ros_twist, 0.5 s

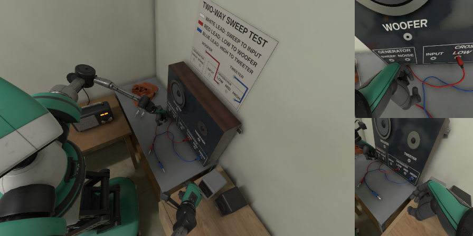R 503 -108 160, -13 36 -92, 82 57 11, 19, tips 15 30 124, 21 64 125, 4 64 125, -12 65 122, -28 67 109. L 490 329 71, 7 -45 -89, -78 -59 23, 9, tips 18 -29 106, 18 -64 108, 6 -43 74, -10 -40 66, -21 -39 59. Base. Camera 368 -275 948, 21 58 -79, 97 -23 8

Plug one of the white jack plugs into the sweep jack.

right_twist: {linear: {x: 0.000, y: 0.000, z: 0.000}, angular: {x: 0.00, y: 0.00, z: 0.00}}
right_gripper: {position: 0.019}
right_thumb: {thumb_x: 0.000, thumb_y: 0.000, thumb_z: 0.000}
right_index: {index_x: 0.000, index_y: 0.000, index_z: 0.000}
right_middle: {middle_x: 0.000, middle_y: 0.000, middle_z: 0.000}
right_ring: {ring_x: 0.000, ring_y: 0.000, ring_z: 0.000}
right_little: {little_x: 0.000, little_y: 0.000, little_z: 0.000}
left_twist: {linear: {x: -0.093, y: 0.200, z: -0.020}, angular: {x: 0.08, y: -0.06, z: -0.94}}
left_gripper: {position: 0.009}
left_thumb: {thumb_x: 0.000, thumb_y: 0.000, thumb_z: 0.000}
left_index: {index_x: 0.000, index_y: 0.000, index_z: 0.000}
left_middle: {middle_x: 0.000, middle_y: 0.000, middle_z: 0.000}
left_ring: {ring_x: 0.000, ring_y: 0.000, ring_z: 0.000}
left_little: {little_x: 0.000, little_y: 0.000, little_z: 0.000}
cmd_vel: {linear: {x: 0.000, y: 0.000}, angular: {z: 0.000}}
